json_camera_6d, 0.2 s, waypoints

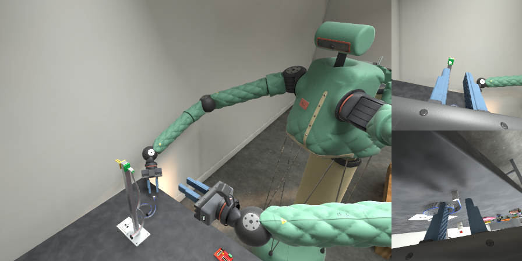R -232 333 1240, 14 96 -23, 98 -10 19, 30. L -26 156 642, -77 -33 55, 64 -39 67, 24. Camera 1737, 1 -86 -50
{"right": {"position": [-0.232, 0.333, 1.240], "rotation": [-0.162, 0.256, 0.953, 0.976, -0.099, 0.193], "gripper": 0.030}, "left": {"position": [-0.026, 0.156, 0.642], "rotation": [0.008, -0.863, -0.506, 0.638, -0.385, 0.666], "gripper": 0.024}}

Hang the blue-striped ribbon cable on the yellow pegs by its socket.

{"right": {"position": [-0.232, 0.356, 1.247], "rotation": [-0.173, 0.254, 0.952, 0.974, -0.101, 0.204], "gripper": 0.030}, "left": {"position": [-0.026, 0.156, 0.642], "rotation": [0.017, -0.863, -0.505, 0.644, -0.377, 0.666], "gripper": 0.024}}
